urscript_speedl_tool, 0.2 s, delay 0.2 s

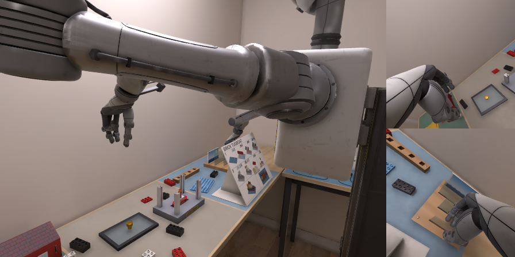R 282 491 1488, 29 94 -20, -77 35 54, 18, tips 16 33 134, 26 70 135, 6 65 134, -11 43 68. L -216 188 691, 0 100 0, 78 0 -63, 47, tips 13 -19 134, 26 -82 136, 7 -83 136, -11 -43 71. Base. Camera 1387, 0 21 98, 100 -2 0

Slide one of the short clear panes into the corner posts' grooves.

speedl(in_tool([0.000, -0.003, -0.001, 0.00, 0.00, 0.00]), a=5) # right
rq_move(251) # right
set_thumb([0.004, 0.030, -0.010]) # right
set_index([-0.002, -0.019, -0.005]) # right
set_middle([0.000, 0.000, 0.000]) # right
set_ring([0.000, -0.002, -0.006]) # right
speedl(in_tool([0.000, 0.003, -0.001, 0.00, 0.00, 0.00]), a=5) # left
rq_move(139) # left
set_thumb([0.000, 0.000, 0.000]) # left
set_index([0.000, 0.000, 0.000]) # left
set_middle([0.000, 0.000, 0.000]) # left
set_ring([0.000, 0.000, 0.000]) # left
set_base([0.000, 0.000, 0.00])
